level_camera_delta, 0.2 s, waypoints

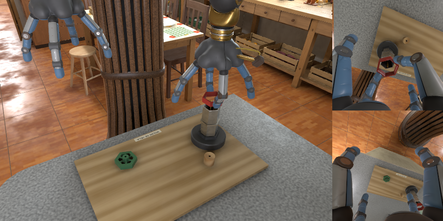R -276 282 674, 0 100 0, 99 0 11, 195, tips 0 -110 179, 109 0 179, 0 109 179, -109 0 179. L 141 404 644, 0 100 -1, 10 -1 -100, 53, tips 0 36 178, 116 0 177, 0 -37 178, -116 0 177. Camera 1522, 0 58 82, 100 0 0

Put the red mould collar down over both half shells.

R499500500500500500500 L500508500500500500486t500489495i501500499m500518492r500500500
